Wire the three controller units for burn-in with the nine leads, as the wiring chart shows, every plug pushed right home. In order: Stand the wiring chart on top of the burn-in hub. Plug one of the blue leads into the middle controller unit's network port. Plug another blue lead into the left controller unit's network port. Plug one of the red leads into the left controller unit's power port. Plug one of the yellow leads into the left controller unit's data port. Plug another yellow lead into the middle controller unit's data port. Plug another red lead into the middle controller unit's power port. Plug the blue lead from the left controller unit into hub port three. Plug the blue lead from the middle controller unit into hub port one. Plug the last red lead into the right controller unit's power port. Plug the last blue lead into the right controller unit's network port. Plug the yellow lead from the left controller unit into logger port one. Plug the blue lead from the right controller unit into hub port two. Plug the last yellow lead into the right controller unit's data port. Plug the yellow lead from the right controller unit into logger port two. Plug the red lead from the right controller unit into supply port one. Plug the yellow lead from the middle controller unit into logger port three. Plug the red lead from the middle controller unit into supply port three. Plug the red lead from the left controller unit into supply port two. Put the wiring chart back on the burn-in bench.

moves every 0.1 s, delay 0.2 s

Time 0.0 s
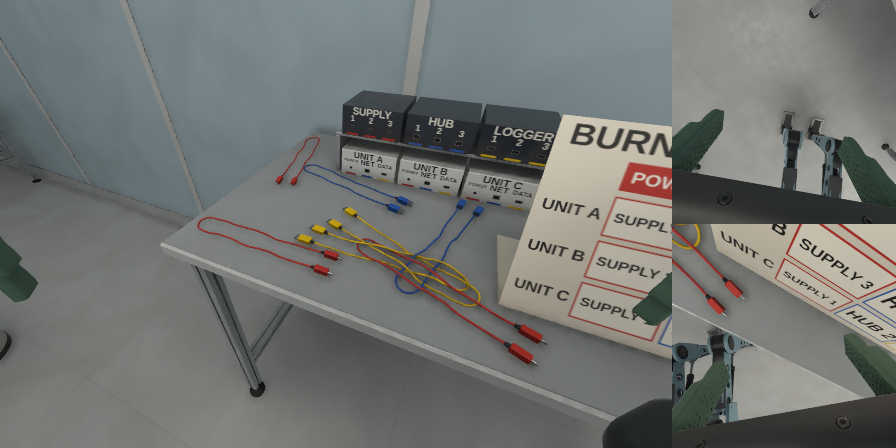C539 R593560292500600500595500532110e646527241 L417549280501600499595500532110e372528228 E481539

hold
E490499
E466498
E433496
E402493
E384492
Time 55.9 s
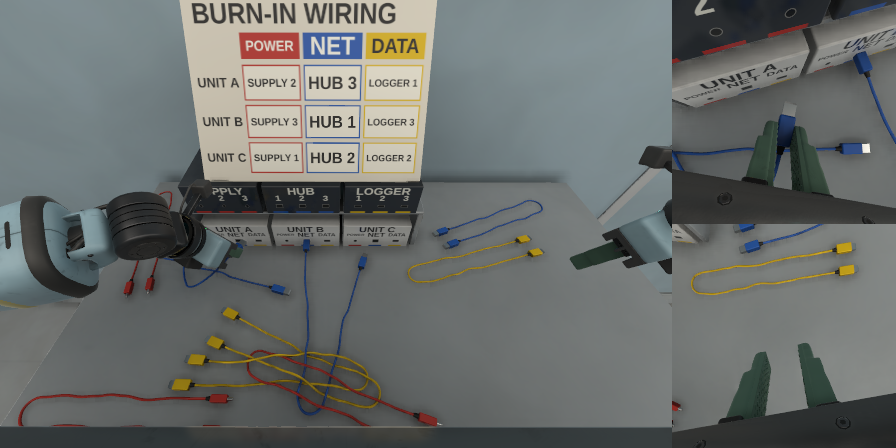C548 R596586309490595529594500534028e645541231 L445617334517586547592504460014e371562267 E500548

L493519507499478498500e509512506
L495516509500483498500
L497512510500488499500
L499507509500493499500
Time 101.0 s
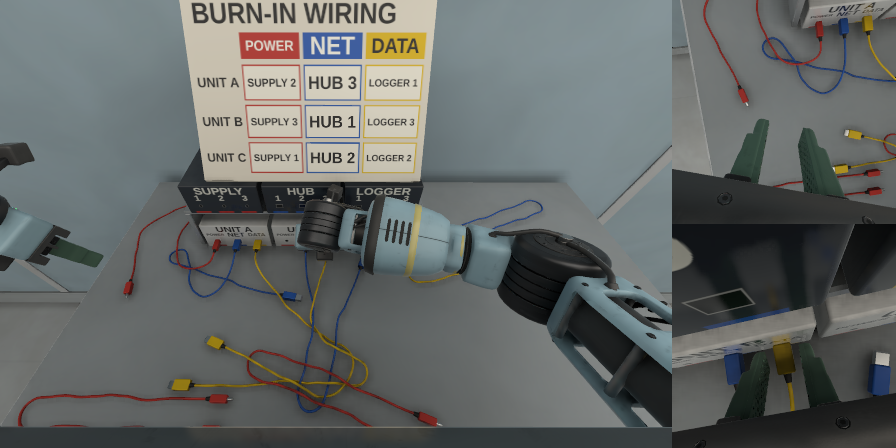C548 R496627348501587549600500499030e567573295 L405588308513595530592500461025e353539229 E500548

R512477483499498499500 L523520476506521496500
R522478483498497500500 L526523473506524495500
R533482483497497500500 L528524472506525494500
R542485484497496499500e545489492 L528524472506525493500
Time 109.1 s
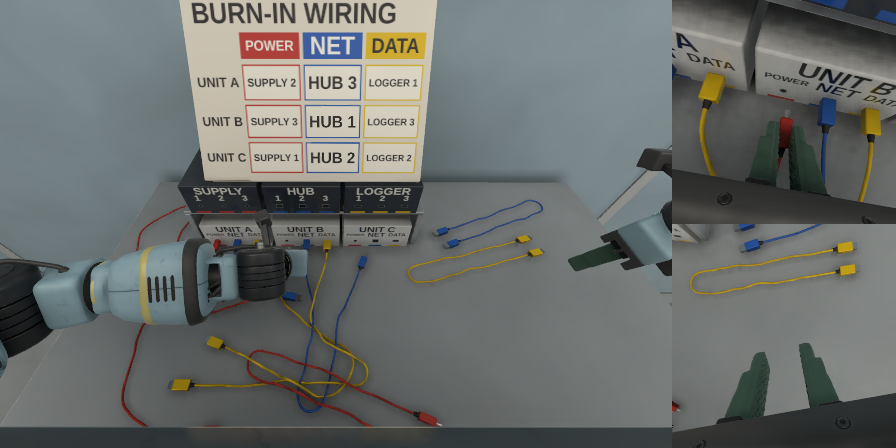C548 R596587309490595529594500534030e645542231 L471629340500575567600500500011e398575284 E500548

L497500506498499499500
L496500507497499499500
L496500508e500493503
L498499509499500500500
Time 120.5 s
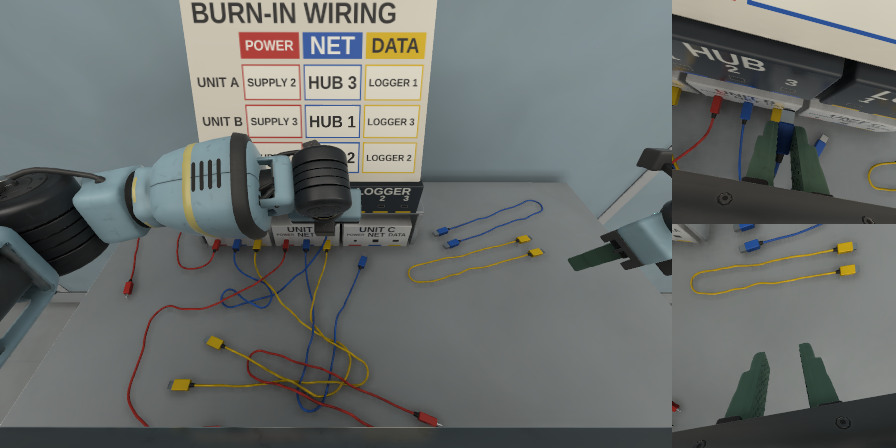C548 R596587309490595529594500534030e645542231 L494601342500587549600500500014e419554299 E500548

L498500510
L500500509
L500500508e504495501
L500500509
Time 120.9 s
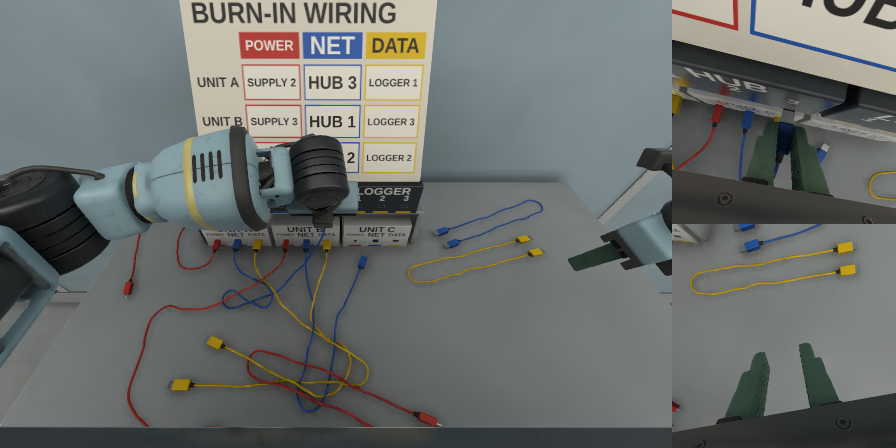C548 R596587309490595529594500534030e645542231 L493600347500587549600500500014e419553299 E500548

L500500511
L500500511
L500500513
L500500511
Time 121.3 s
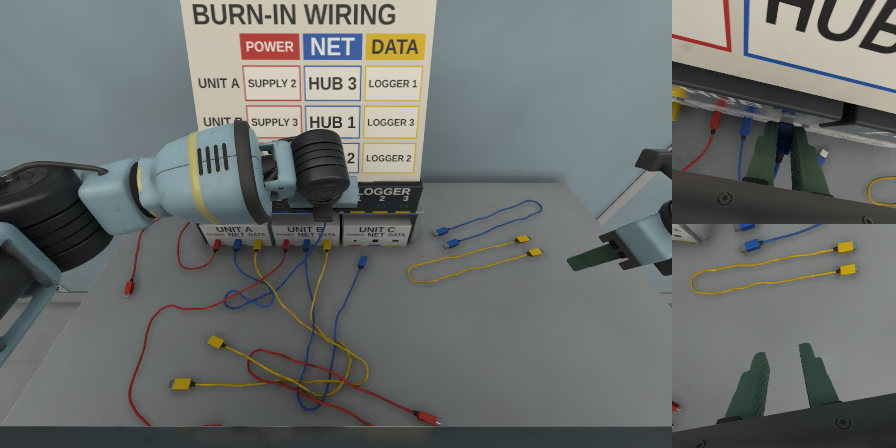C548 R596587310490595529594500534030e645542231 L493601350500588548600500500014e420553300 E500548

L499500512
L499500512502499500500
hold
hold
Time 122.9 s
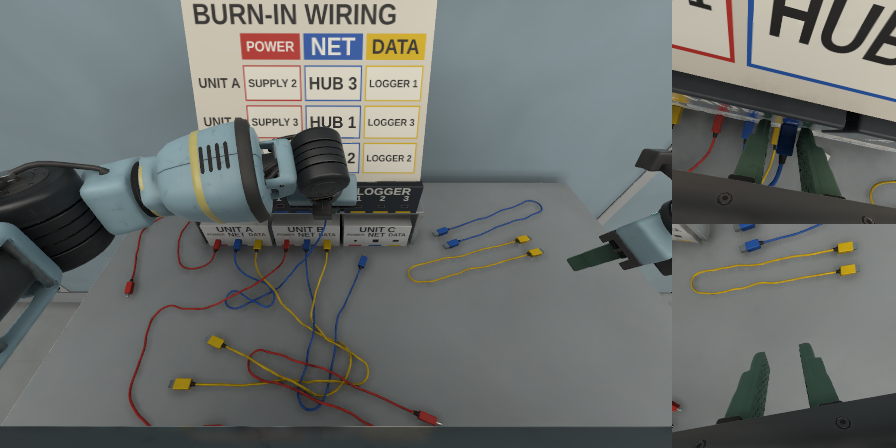C548 R594587310490595530595499533033e645542232 L493600350499587549600501501028e420553299 E500548

R464502508503507501500 L496482486499501500500
R456502510505509501500 L488481483499502500500
R451502512505510501500e484509546 L479484482498503500500
R449503513505510501500e479509551 L468489482497504500500
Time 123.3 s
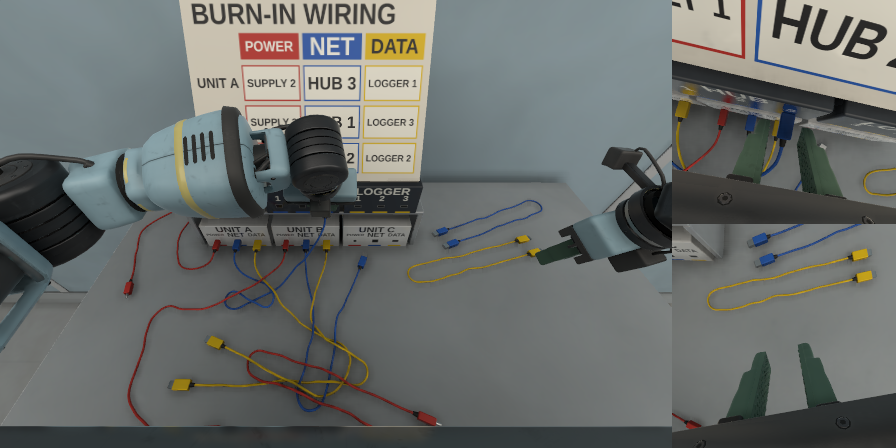C548 R577589314493593536598499521028e641546244 L489592344500588548600501498028e416550299 E500548

R449502513505510501500 L459494483497504500500e457494485
R450503512505510501500 L454498483497505501500e453495480
R451502513506510501500 L453497483497505501500e453496476
R452504512505510501500 L452500482496505501500e455499473
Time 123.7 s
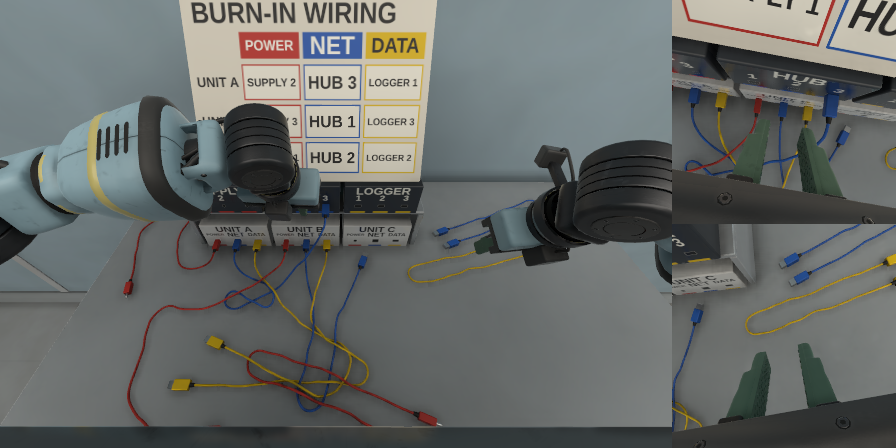C548 R558590320497590543600499508028e629550267 L474589337503589545600501492028e398547292 E500548

R452502512505510501500 L452498483497505501500e454498468
R453506512505510500500 L452498483497505500500e458497465
R455511511505510500500 L452499482497505500500e460497461
R460519509505510500500 L453499482497505501500e463496459
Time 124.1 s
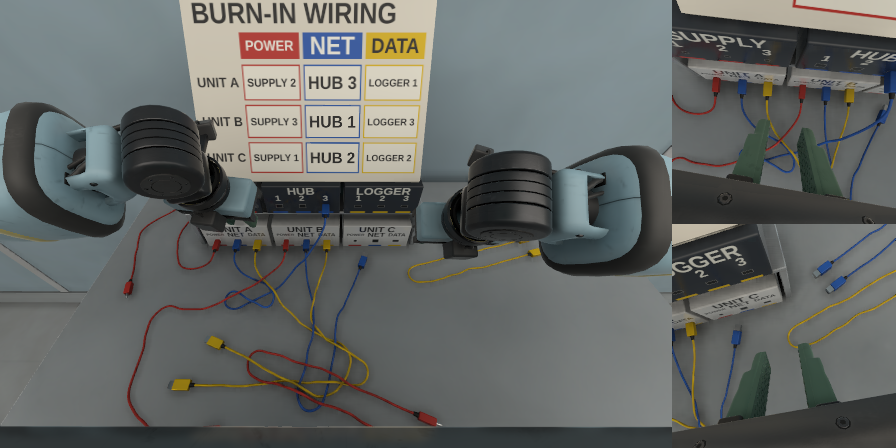C548 R537592325504587550600500492028e609554286 L452588329506591540599501484028e378546278 E500548

R465527509505509499500 L453498482496505501500
R470535508505509499500 L453498483496505501500
R473538507505509500500 L452499483497505501500
R477538506505508500500 L453499483497505500500
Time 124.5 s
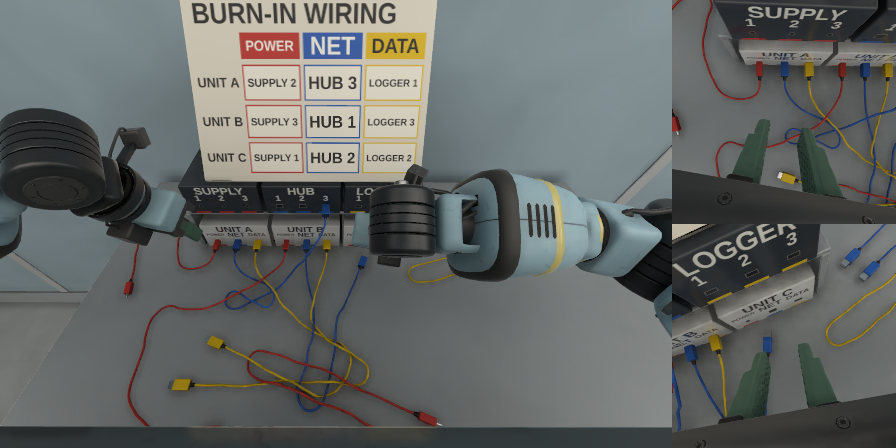C548 R521603329514583554597499477028e589563294 L431587321508593535597501476028e363544259 E500548

R482535506504507499500e473518501 L454498483497505500500
R490530506503506499500e482513499 L457498484497505501500
R496525505502504500500e490511497 L464499487497504501500
R499518503 L475499491498503500500
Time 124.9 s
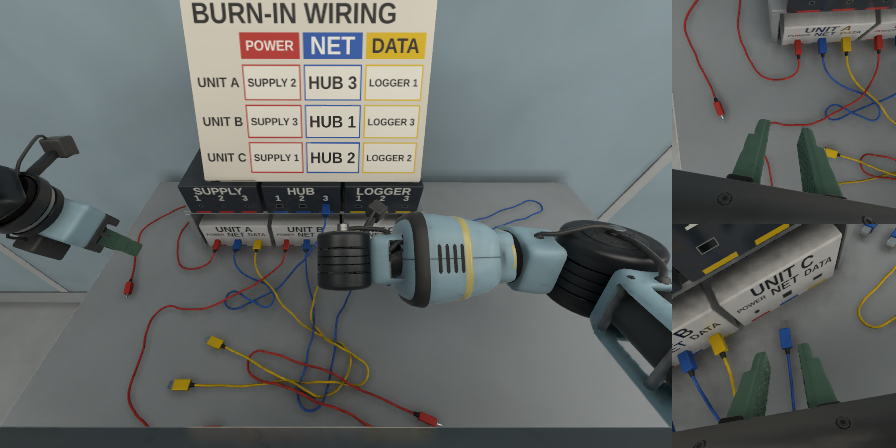C548 R513619332522579557594499466028e577571295 L411586313510595531595500468028e355542239 E500548

R501511501 L484500494
R501504500500500500500 L492500497
R500501501
L500500500500500501500
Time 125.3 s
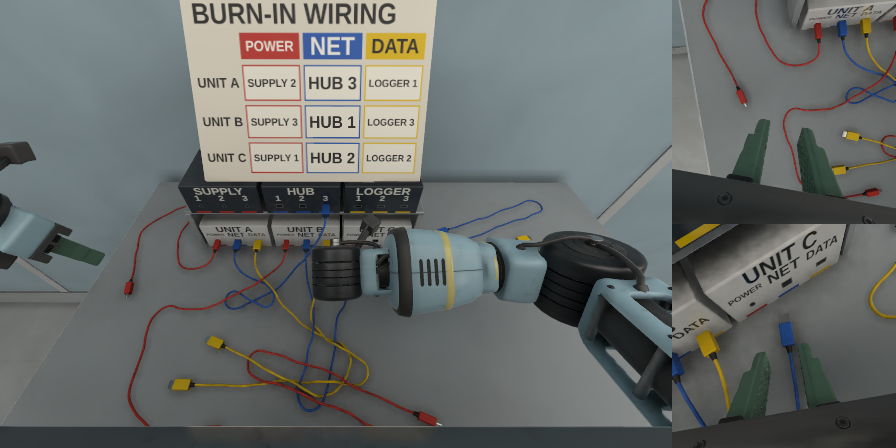C548 R513624333522579557593500464028e576574294 L403586310511595529594499466028e354541231 E500548

hold
hold
R502503502500501500500
R503506504
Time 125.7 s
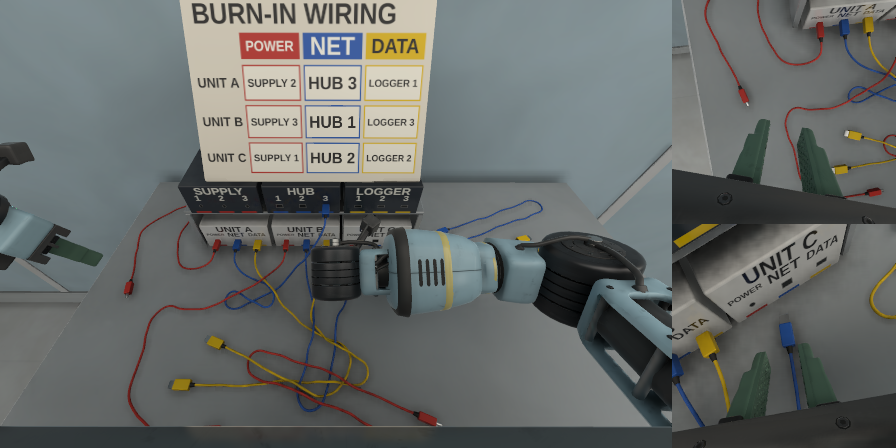C548 R512624333522579557593500464028e576574294 L403586310510595529594500466028e354541231 E500548

R505511507500502500500
R506515510
R506516510500502500500
R505513509
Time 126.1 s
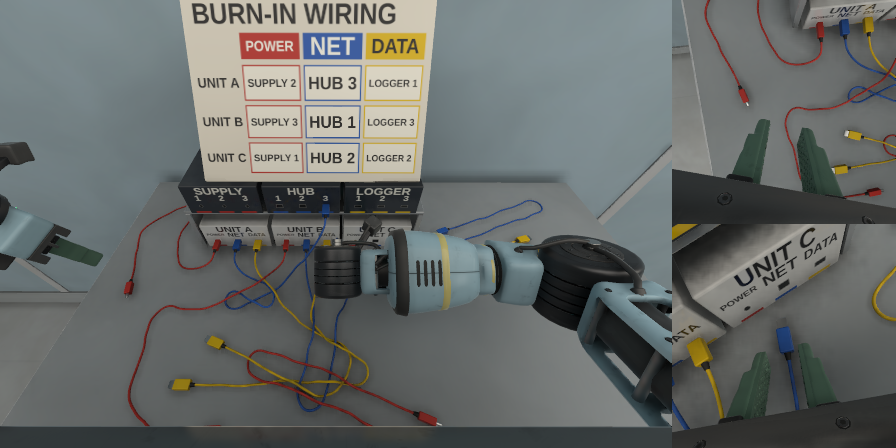C548 R515629336524579557592500461028e576576293 L403586310510595529594500466028e354541231 E500548

R503509507
R502505504
R501503502
hold
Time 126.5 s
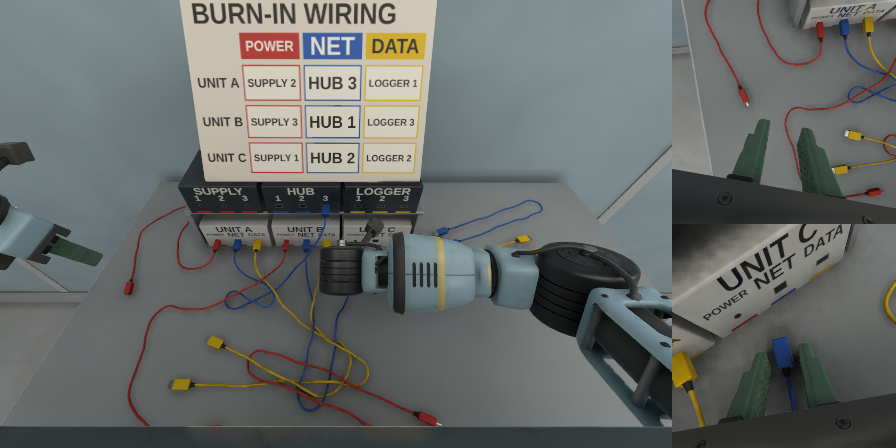C548 R516633339525579557592500460028e576577293 L403586310510595529594500466028e354541231 E500548

hold
R501503501500500500472
hold
hold
L500500501
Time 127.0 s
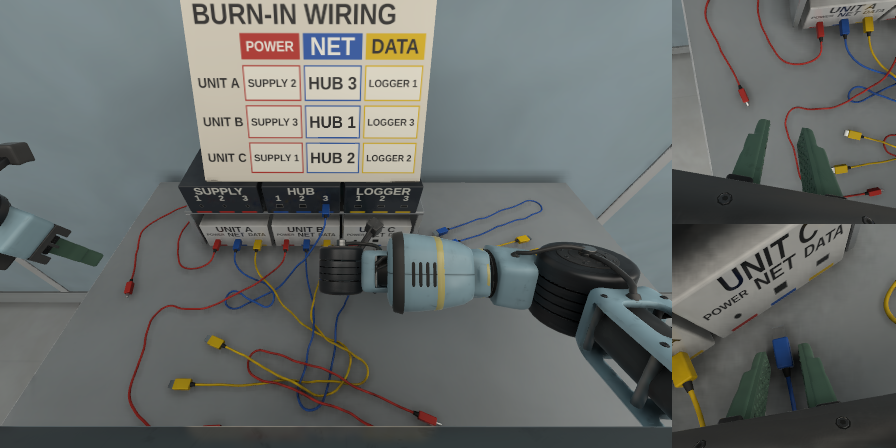C548 R516633339525579556592499460017e576577293 L403586310510595529594500466028e354541232 E500548

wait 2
R500499501
R500495501500499501500
R500485500e505490504
R501476498500499500500e506486506
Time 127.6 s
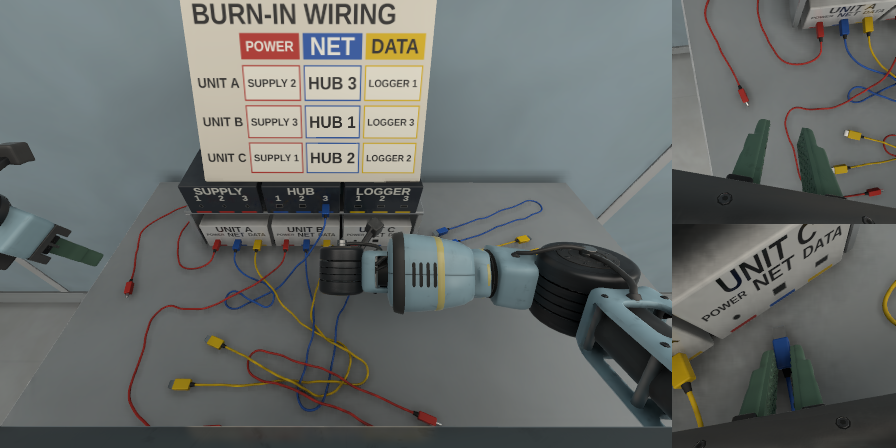C548 R516632339525579557592500461014e577577292 L403586310510595529594500466028e354541231 E500548

R503467496500497500500e509484505
R504462495500496500500e512482504
R505459494500495500500e512479504
R505458494500495499500e512479504
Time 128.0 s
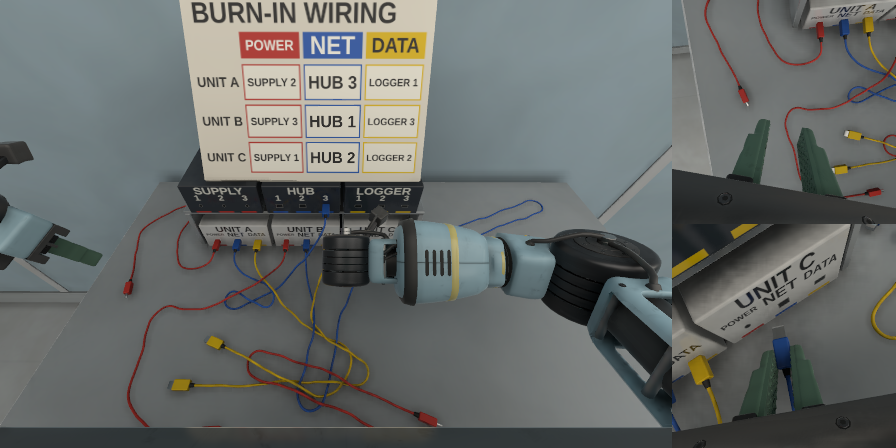C548 R517620338522579558593501464014e581569295 L403586310510595529594500466028e354541231 E500548

R504457494500495499500e510479504
R500459494500495500500e506480504
R491466496500494500500e497482505
R481475497500494499500
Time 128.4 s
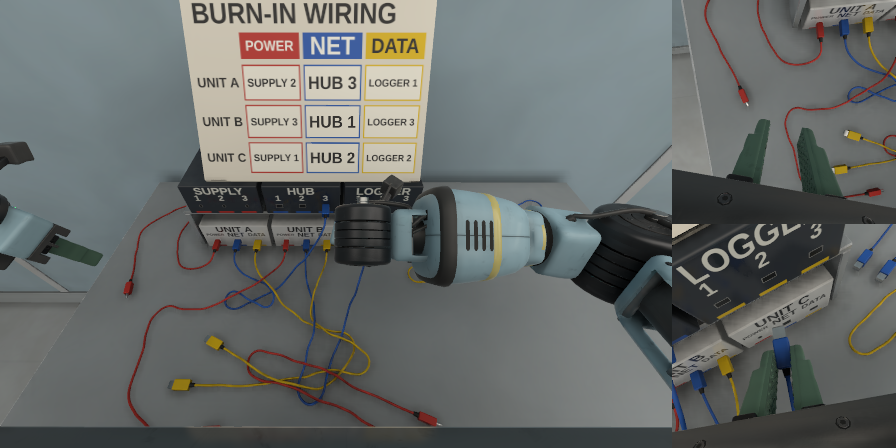C548 R519601335517578560596500472014e585560296 L403586310510595529594500466028e354541231 E500548

R470485499500495499500
R461492500500495500500
R457497500500494500500
R455499501500494500500e463496505
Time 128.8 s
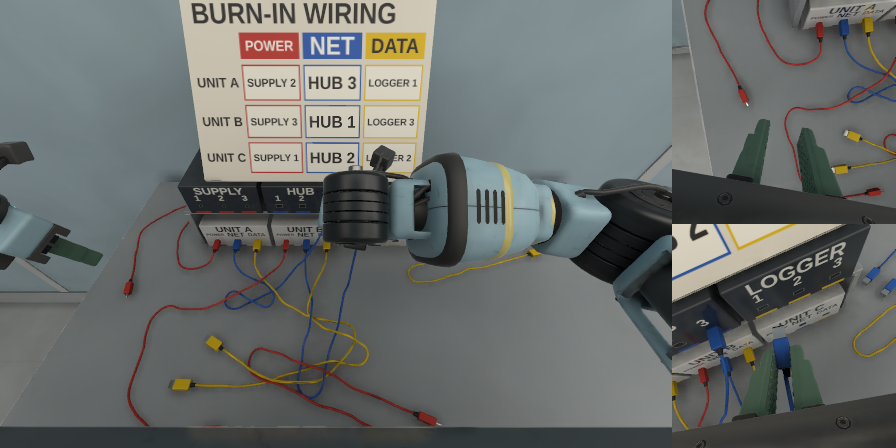C548 R508592334513579560598500480014e575557299 L403586310510595529594500466028e354541231 E500548

R454500501500494500500e463495503
R455500500501494501500e463497500
R457503500501494501500e466499498
R461508501500494500500e469501497
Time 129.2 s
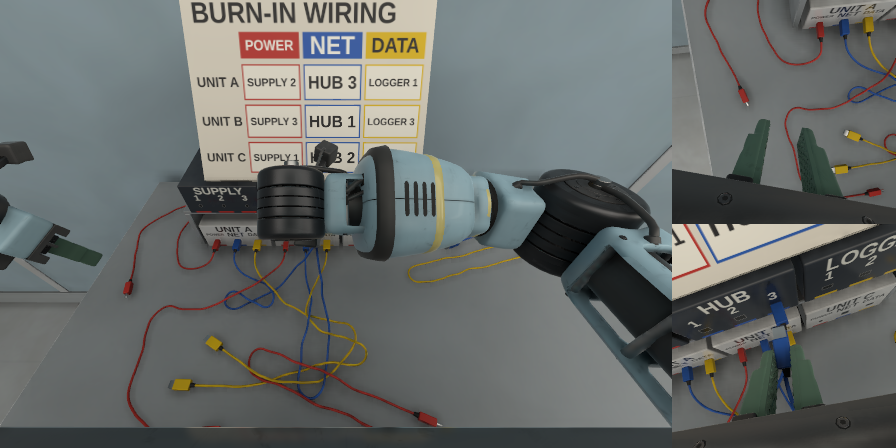C548 R488591335507579561599499489014e558555300 L403586310510595529594500466028e354541231 E500548

R469512503500495500500
R477515506500496500500
R486514509500496500500
R493511511
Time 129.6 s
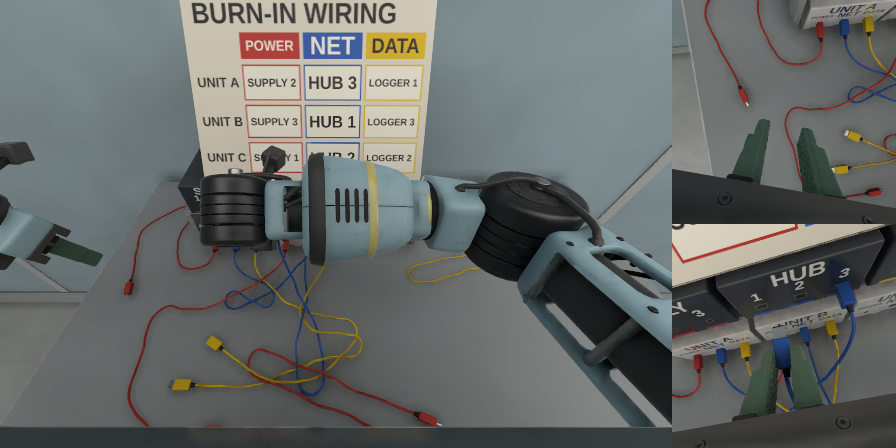C548 R473595336502579562600499497014e547556299 L403586310510595529594500466028e354541231 E500548

R498508509500499501500
R499504506
R500501504
R500500501
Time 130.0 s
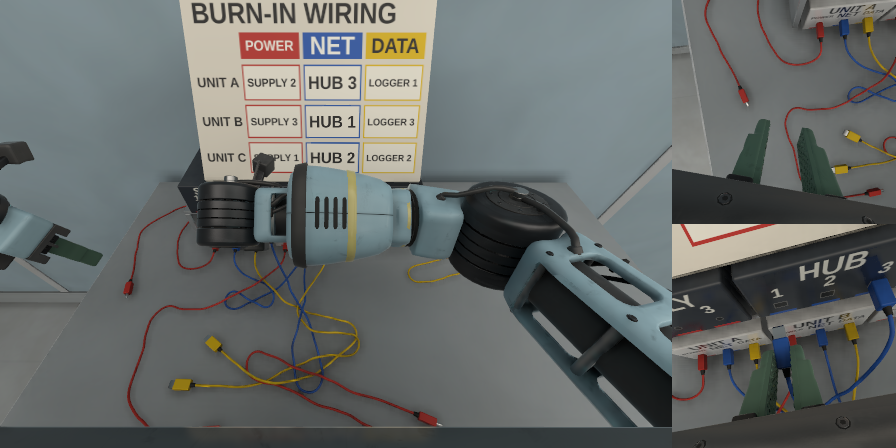C548 R470600340500579562600500500014e545558298 L403586310510595529594500466028e354541231 E500548

hold
hold
R501500502
R502500504
R503500506500500499500
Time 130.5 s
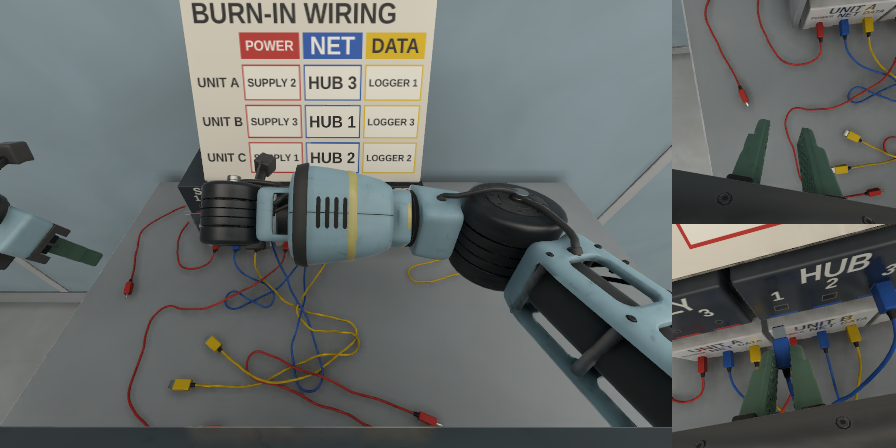C548 R470600340500579562600500500014e545558298 L403586310510595529594500466028e354541231 E500548

R504500508
R503500510
R502499510499500500500
R501499509
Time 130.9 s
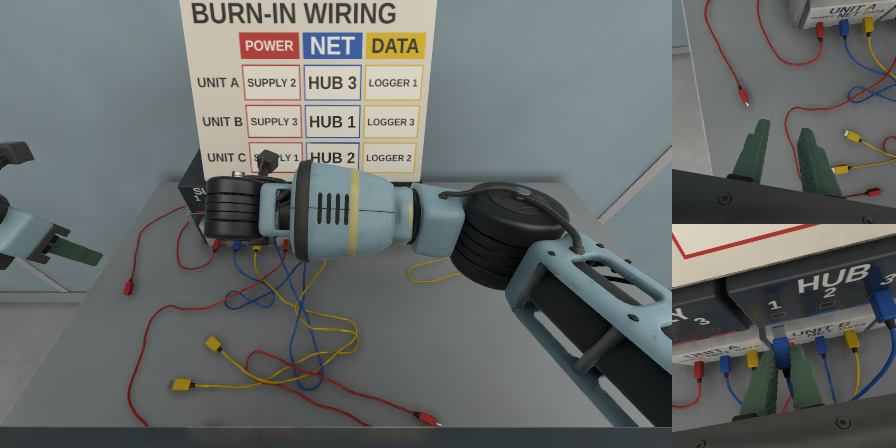C548 R471600344501579562600499500014e546558299 L403586310510595529594500466028e354541231 E500548

R500500509
R500501509
R500501510
R501501512501500500500
